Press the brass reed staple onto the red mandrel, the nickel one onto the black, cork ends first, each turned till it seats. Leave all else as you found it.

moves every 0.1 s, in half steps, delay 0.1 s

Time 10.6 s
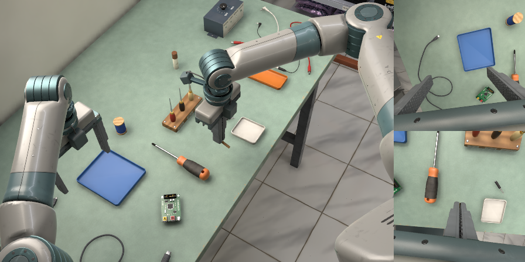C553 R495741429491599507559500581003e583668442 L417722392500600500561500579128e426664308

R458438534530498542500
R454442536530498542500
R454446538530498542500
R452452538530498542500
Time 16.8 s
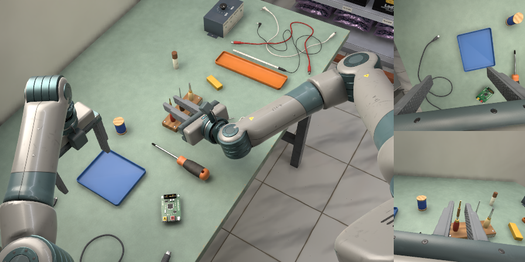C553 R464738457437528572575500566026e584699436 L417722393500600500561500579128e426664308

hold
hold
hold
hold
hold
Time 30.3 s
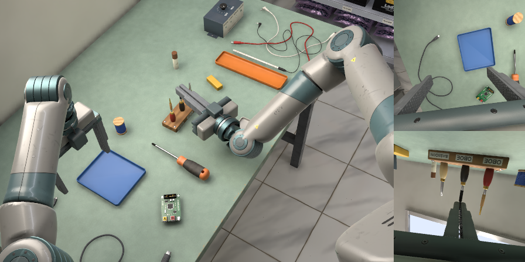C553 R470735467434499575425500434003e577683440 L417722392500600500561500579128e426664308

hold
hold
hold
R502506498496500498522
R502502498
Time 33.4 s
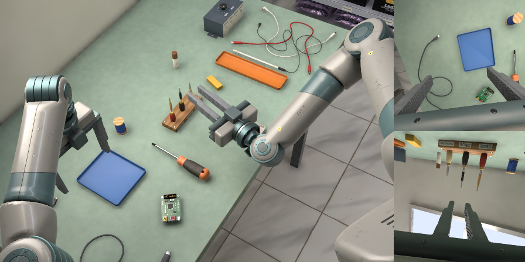C553 R482725454434501575425500434026e587679441 L417722392500600500561500579128e426664308

hold
hold
hold
hold
hold
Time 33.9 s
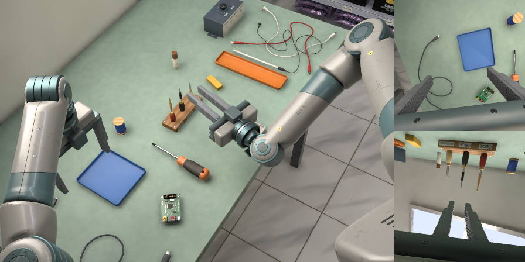C553 R482725454434501575425500434026e587679441 L417722392500600500561500579128e426664308

done
